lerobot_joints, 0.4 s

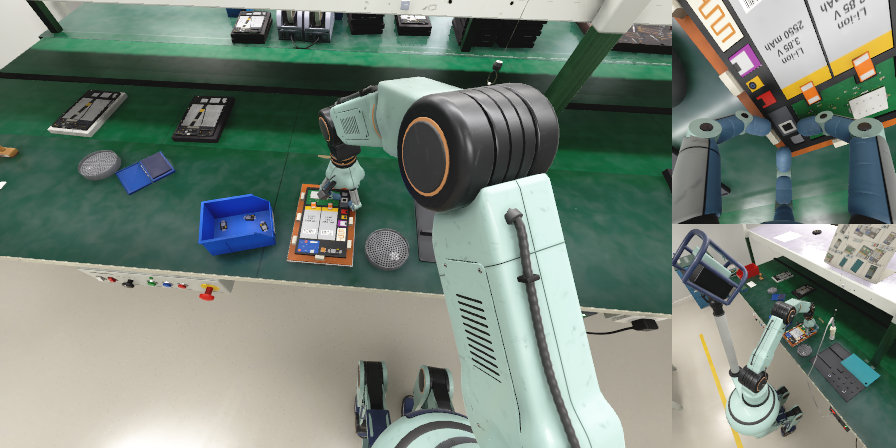R joints -25 40 78 -11 54 1, 516 225 23, 0 -8 -100, 86 50 -4, 33, tips 0 -24 133, 21 12 132, -22 12 133. Torso joints 160. Base. Head 5 58. Camera 50 216 636, 53 5 -85, 9 -100 0
{"j1.pos": -24.6, "j2.pos": 39.7, "j3.pos": 78.4, "j4.pos": -11.2, "j5.pos": 54.1, "j6.pos": 0.8, "grip.pos": 23, "thumb_x.pos": 0.0, "thumb_y.pos": -24.3, "thumb_z.pos": 133.0, "index_x.pos": 21.3, "index_y.pos": 12.0, "index_z.pos": 132.4, "middle_x.pos": -21.9, "middle_y.pos": 12.5, "middle_z.pos": 132.6, "t1.pos": 160.2, "forward.pos": 0.0, "left.pos": 0.0, "turn_left.pos": 0.0, "pan.pos": 4.9, "tilt.pos": 58.0}

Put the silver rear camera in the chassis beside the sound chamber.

{"j1.pos": -24.3, "j2.pos": 37.6, "j3.pos": 80.6, "j4.pos": -9.2, "j5.pos": 52.6, "j6.pos": -0.6, "grip.pos": 23, "thumb_x.pos": 0.0, "thumb_y.pos": -24.2, "thumb_z.pos": 133.0, "index_x.pos": 21.4, "index_y.pos": 12.1, "index_z.pos": 132.3, "middle_x.pos": -21.6, "middle_y.pos": 12.4, "middle_z.pos": 132.5, "t1.pos": 160.2, "forward.pos": 0.0, "left.pos": 0.1, "turn_left.pos": 0.0, "pan.pos": 4.9, "tilt.pos": 58.0}
